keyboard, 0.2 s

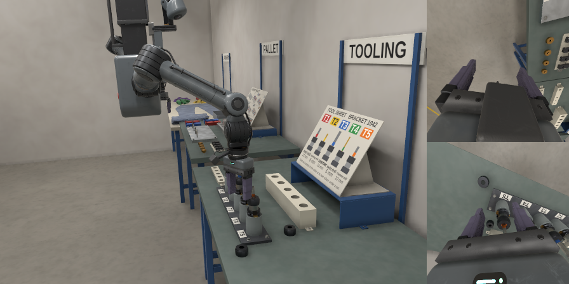R 62 440 1039, 0 100 0, -64 0 77, 61. L -357 337 2223, 0 100 0, 97 0 -25, 94. Base. Camera 1446, -1 25 97, 100 5 0

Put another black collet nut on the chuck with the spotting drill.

R> a1 f34 s33 q6
